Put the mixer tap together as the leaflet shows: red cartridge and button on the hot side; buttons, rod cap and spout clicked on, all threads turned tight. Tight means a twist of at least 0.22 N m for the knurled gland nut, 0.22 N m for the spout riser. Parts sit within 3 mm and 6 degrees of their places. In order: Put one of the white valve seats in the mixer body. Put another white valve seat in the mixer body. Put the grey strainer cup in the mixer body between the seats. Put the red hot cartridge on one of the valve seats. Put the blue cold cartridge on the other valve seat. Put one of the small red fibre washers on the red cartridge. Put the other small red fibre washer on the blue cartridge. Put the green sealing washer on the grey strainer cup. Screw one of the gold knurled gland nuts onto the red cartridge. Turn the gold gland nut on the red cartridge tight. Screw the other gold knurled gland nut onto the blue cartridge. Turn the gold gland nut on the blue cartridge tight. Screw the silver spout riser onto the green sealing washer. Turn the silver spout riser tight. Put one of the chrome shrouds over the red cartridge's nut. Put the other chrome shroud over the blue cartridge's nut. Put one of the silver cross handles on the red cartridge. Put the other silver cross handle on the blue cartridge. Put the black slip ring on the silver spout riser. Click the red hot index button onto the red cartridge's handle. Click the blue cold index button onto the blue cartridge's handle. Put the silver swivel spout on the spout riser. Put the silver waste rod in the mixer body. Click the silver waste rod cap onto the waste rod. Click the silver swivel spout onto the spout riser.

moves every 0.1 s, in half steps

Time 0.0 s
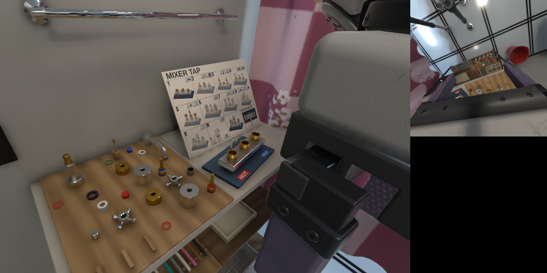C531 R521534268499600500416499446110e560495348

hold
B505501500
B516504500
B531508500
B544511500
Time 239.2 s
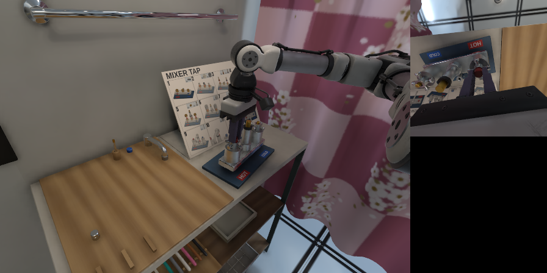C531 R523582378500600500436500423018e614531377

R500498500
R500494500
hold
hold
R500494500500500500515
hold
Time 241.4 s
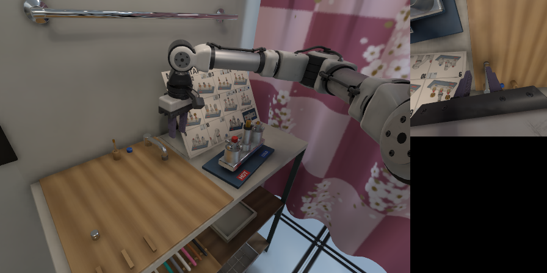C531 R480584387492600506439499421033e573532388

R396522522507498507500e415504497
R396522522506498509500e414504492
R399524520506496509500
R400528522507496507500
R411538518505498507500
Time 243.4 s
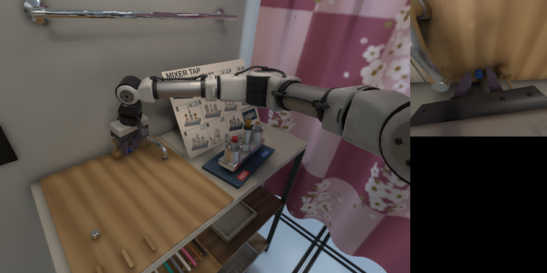C531 R437608396482598512443499418033e539544381

R500500500
hold
R500500500500500500467
hold
R500500500
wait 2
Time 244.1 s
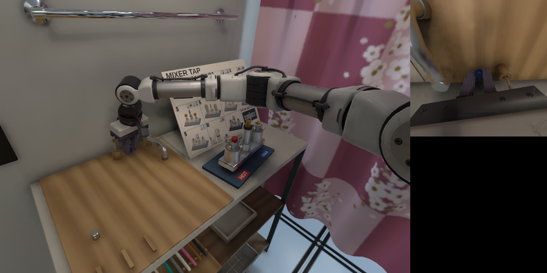C531 R437608396481597512443499418018e539544381

hold
R500496500
R502478500
R504454501
R514428499e516462511
R525412495e528452515
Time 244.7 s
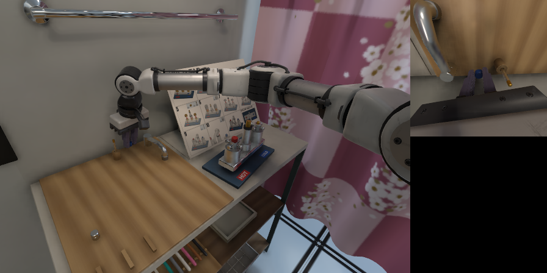C531 R439599396481597513443500418017e541539383

R546412494500502500500e547454519
R565420492e561460521
R583430493498504498500e576464520
R593444491e587474516
R599454494498502500500e595482513
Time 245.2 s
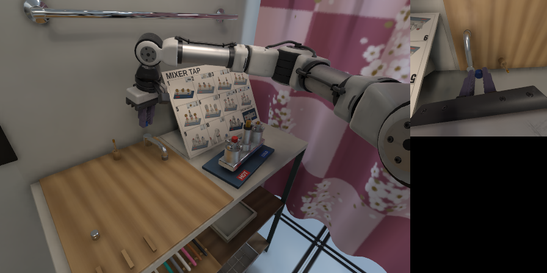C531 R454581394482597513441500419017e558529388

R605468495500502500500e604492507
R608478498e604496501
R610484500498502500500e603498495
R609486504498504500500e606498487
R611490506e603500480
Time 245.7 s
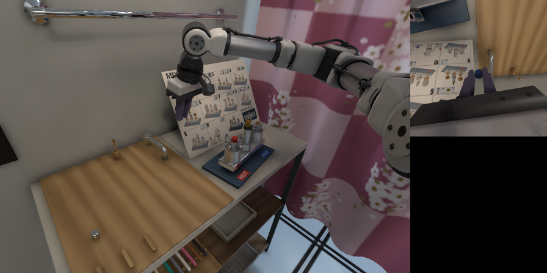C531 R485573394482597514439500421017e586527387

R610492510498502498500e602504474
R609490514498502500500e604504466
R609490516500504500500e601506462
R609492518e598506455
R606490522e590502452
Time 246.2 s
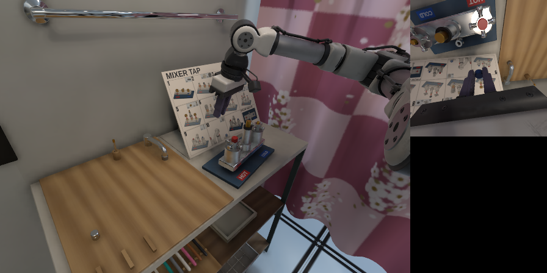C531 R515571397482597514437500422017e614529377

R605490525498502500500e587504445
R607492528
R604498529
R592516529500502498500
R575534526e547520454
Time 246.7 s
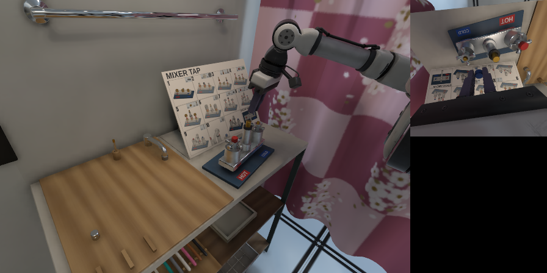C531 R542570405483597514436500423017e634533362

R546540517500502500500
R519536508
R504524503
R500512500
hold
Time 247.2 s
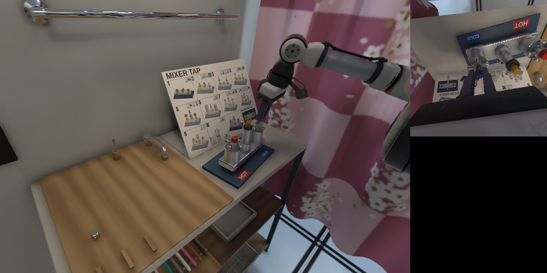C531 R548578407483598514436500424017e638537358

hold
hold
R500506502
R499510504
R499510504
R500508502
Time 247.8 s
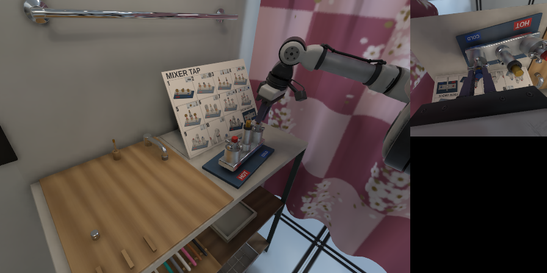C531 R548580408483597514436499424017e638538358

R500510500
R500510500
R500514500
R500514500
R500512500
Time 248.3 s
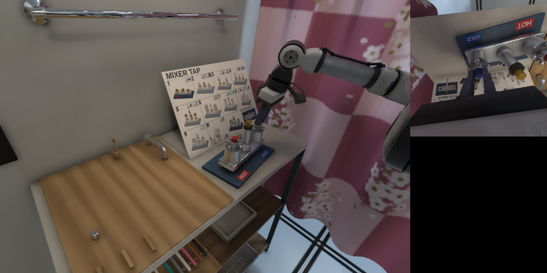C531 R548581407483597514436500424018e638539357

R500516500
hold
hold
R498510502
R498504502
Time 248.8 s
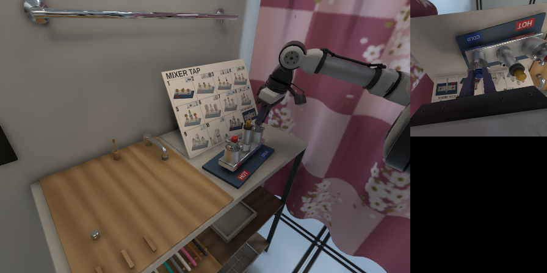C531 R548582407482597515436500423018e638540357

R500500502
R500494502
hold
hold
R498494502500500500524
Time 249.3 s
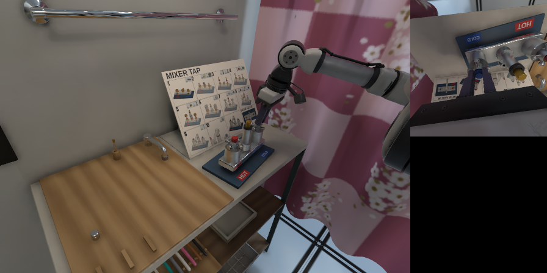C531 R548582407483598514436499423018e638539358

hold
hold
R500496500
hold
hold
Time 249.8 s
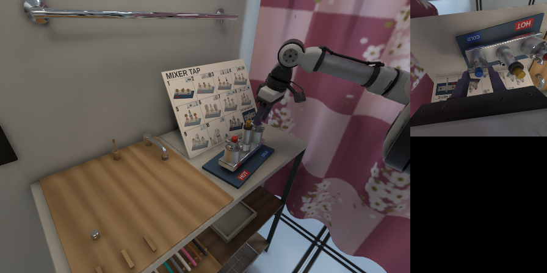C531 R548581408483598513436499423042e637539358

R500498500
R498478498e502486500
R495458493e497474506
R478444478502502500500e492464513
R457446458500504500500e482466523
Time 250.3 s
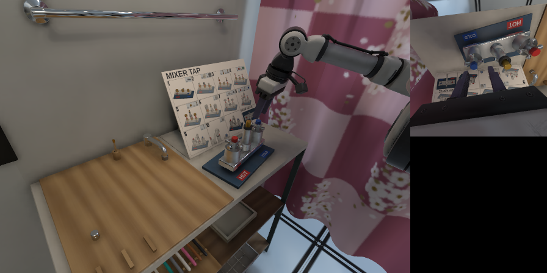C531 R545572404483597514435500424042e637534359

R438460442500504500500e472470531
R424478435500504500500e458474541
R416494436500506500500e444482549
R414504439500506500500e433486553
R408512446500506500500e423484555
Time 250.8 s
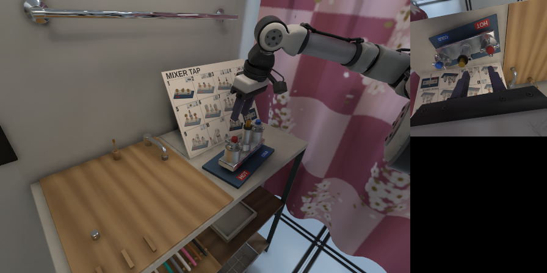C531 R526568389484598515432500427042e624528370

R404512456500506500500
R401514465500506500500
R396514477500508500500
R394514491500508502500
R394514503500506502500e395494531
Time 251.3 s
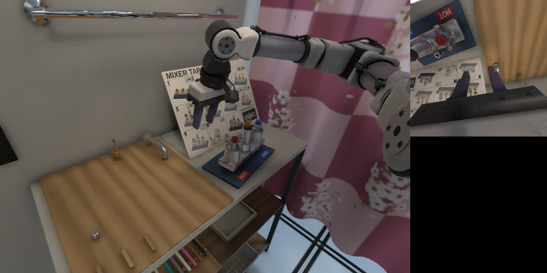C531 R496572381485598516426500432042e597525384

R397516516500506500500
R399514528500506500500
R403514541500506500500
R405514552502506502500e412504504
R411514561502506502500e421504500
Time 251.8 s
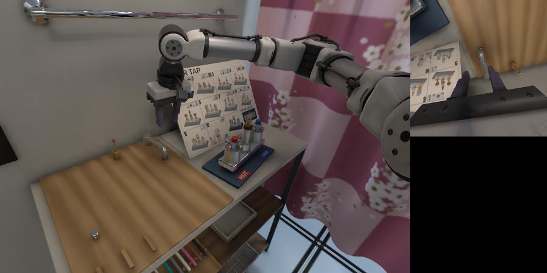C531 R470576391486598517423500437042e571525388

R417512566502506500500e420504495
R420512573500504500500e420506491
R425516574e425504488
R446532559502502502500
R468550539
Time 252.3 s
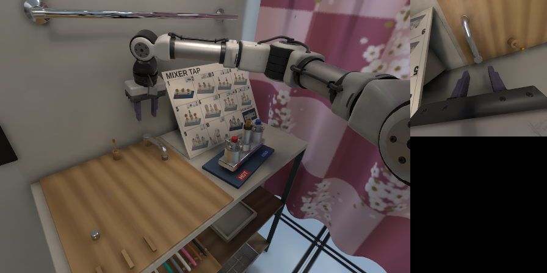C531 R451581407487598517420500439042e550527386

R488564522
R498572510
R502564502
R502548500e498520500
R502526500
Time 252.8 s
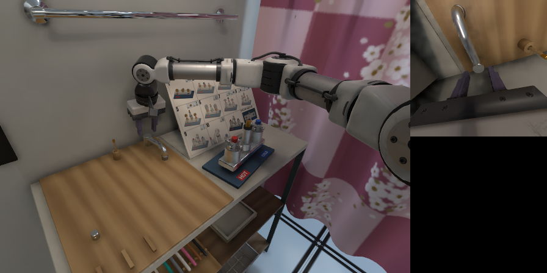C531 R450597409486598517420500439042e548536386

hold
R500500500
hold
R500502500
R500520500
R498538500
R498544500
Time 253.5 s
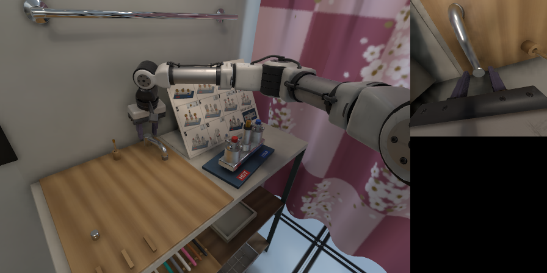C531 R450601409486597518420499439042e548538385

R500538500
R500522500
hold
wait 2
R500500500500500500460
R500500500500500500460
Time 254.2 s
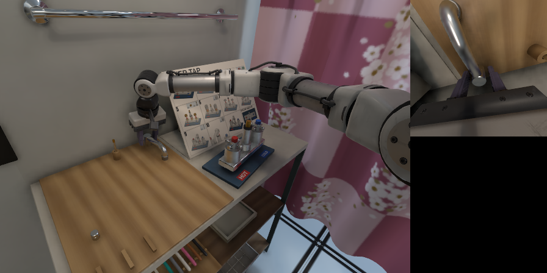C531 R450606409486597518420500439042e548541385

R500500500500500500460
hold
R500500500500500500469
hold
R500490500
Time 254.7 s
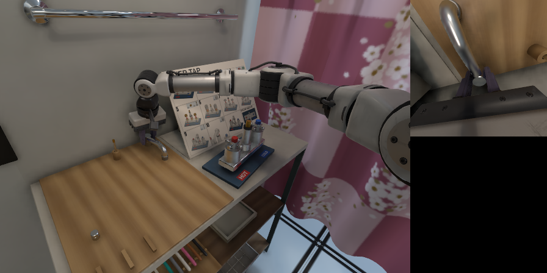C531 R450606409486597518420500439027e548541385

R500472500e502480502
R503450494e505468505
R509434483e513466506
R521432465498498498500e523464508
R535436443
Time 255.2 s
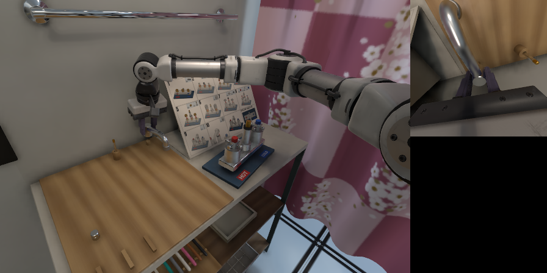C531 R452594405486597517421500439027e551534386

R550446426500498500500
R560456419500496500500
R567466421e561480509
R573470424498496500500e562480505
R582470432
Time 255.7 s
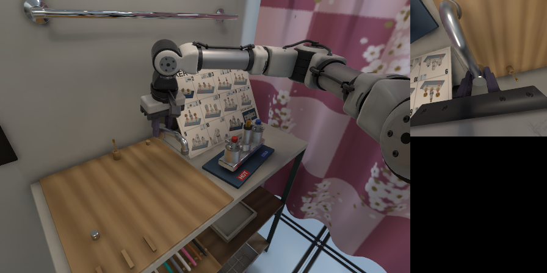C531 R470582383485597518423500436027e567529388

R588470441498496498500e573486499
R594470454498496498500e584482495
R600470467
R605468485498496500500
R606468501
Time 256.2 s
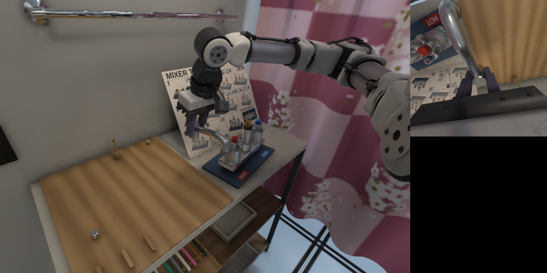C531 R496574374484597517425500434027e590525386

R605470517498496500500e614494464
R602472529e614494456
R598474540498498498500
R595476550498498498500
R590480555
